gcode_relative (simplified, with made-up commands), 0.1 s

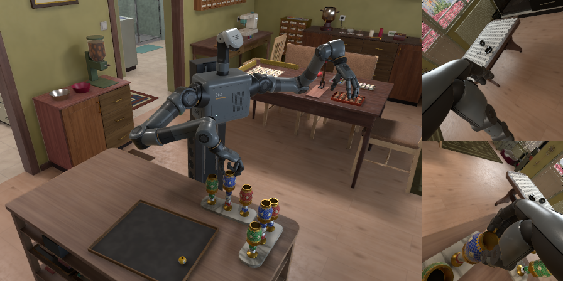R 468 -204 216, 0 0 -100, 50 87 0, 35, tips 17 20 124, 26 73 124, 6 71 125, -14 42 56. L 423 462 449, 0 0 -100, -100 0 0, 96, tips 17 13 122, 29 -106 123, 6 -107 125, -18 -107 121. Camera 1442 -857 1020, -76 43 -49, 49 87 2

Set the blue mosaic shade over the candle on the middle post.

T1 G91 G1 X0.2 Y-1.0 Z7.5 A0.0 B0.0 C0.0 S39.5
T1 M100 (thumb) -0.1 -1.5 0.0
T1 M100 (index) 0.1 1.0 0.1
T1 M100 (middle) 0.0 1.1 0.1
